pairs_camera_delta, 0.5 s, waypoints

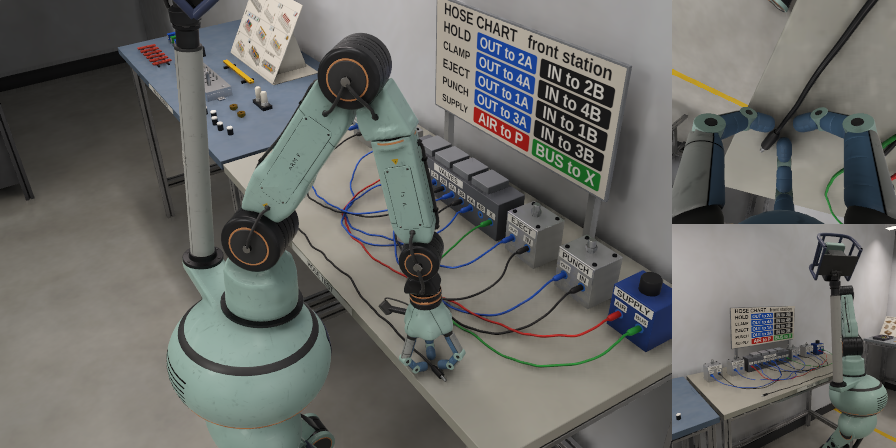R 188 275 1364, 14 88 45, 87 -33 37, 24, tips 0 -20 132, 17 10 133, -17 10 132. Base. Camera 1004, -7 -83 -56

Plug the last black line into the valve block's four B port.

position x=-2 y=+1 z=+1 grip=-14 thumb thumb_x=+0 thumb_y=+8 thumb_z=+0 index index_x=-7 index_y=-4 index_z=+0 middle middle_x=+6 middle_y=-4 middle_z=+0 | base forward=+0 left=+0 turn_left=+0.0
